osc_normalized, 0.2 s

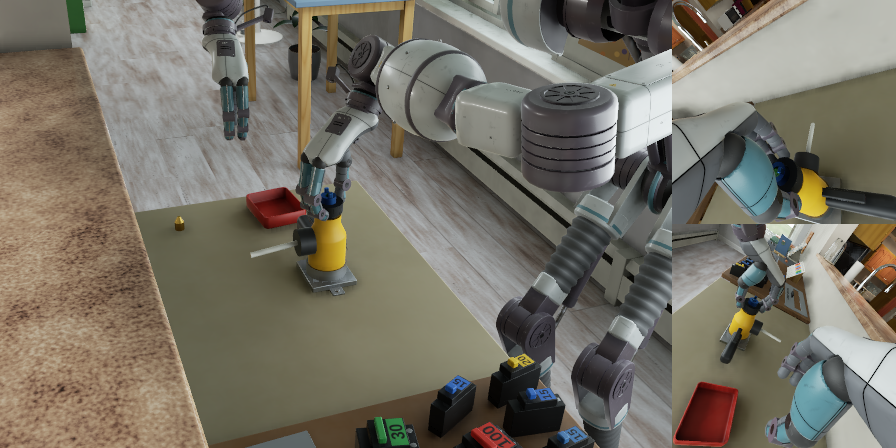R 606 -508 206, 3 5 -100, 51 86 5, 60, tips 21 18 153, 33 98 154, 9 98 155. L 600 -223 156, -1 0 -100, -97 -25 1, 47, tips 21 -21 153, 30 -89 154, 6 -87 155. Base. Camera 1365 725 813, -55 -67 -50, -78 63 3

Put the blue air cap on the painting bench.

[0.000, 0.000, 0.000, 0.000, 0.000, 0.000, -0.01, 0.000, 0.000, 0.000, 0.000, 0.000, 0.000, 0.000, 0.000, 0.000, 0.001, 0.002, 0.006, -0.002, 0.001, 0.406, 0.49, 0.002, -0.031, 0.000, 0.000, 0.000, 0.001, 0.000, -0.002, -0.005, 0.000, 0.000, 0.000]
